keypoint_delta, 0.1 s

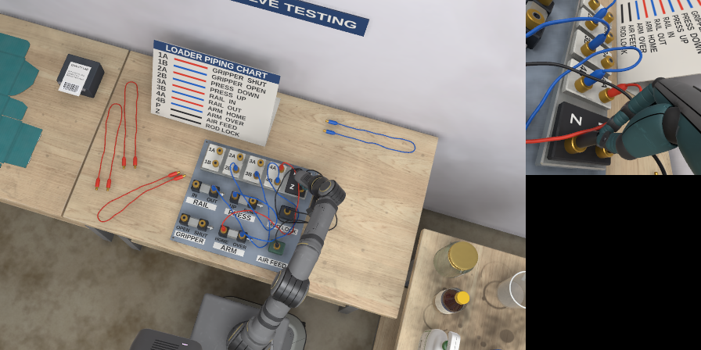R 158 1867 533, 7 100 7, -69 0 73, 0, tips 13 36 104, 14 44 105, 5 37 55. Base. Camera 1957, 2 96 29, 100 -2 0

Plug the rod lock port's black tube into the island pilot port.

R500503501499500497499500497t500495500i499504500m500499503 B500500500
